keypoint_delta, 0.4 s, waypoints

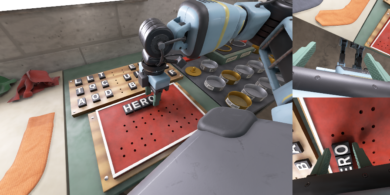R 21 321 291, 0 100 0, 45 0 -89, 50. L -303 37 -31, 0 100 0, 79 0 61, 110. Base. Head -38 48. Camera 1171, 0 74 67, 100 0 0

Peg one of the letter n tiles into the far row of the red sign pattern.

R496482525 B500500500
